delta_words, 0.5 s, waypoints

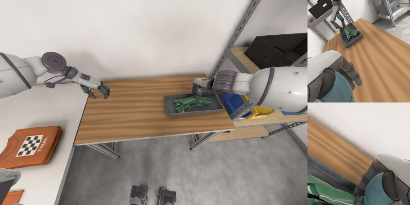R 266 548 436, 0 100 -2, -10 2 99, 0, tips 19 48 153, 28 63 155, 5 60 155. L -329 518 406, 0 100 0, -100 1 -7, 45, tips 21 -25 153, 30 -90 154, 6 -90 154. Camera 1432, 0 82 57, 100 0 0

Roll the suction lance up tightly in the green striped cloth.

R right 2 up 58 near 30 tipnear 7 tipright 1t506526490i501481492m502491495 L right 0 open 1t500500500i500499500m500500500
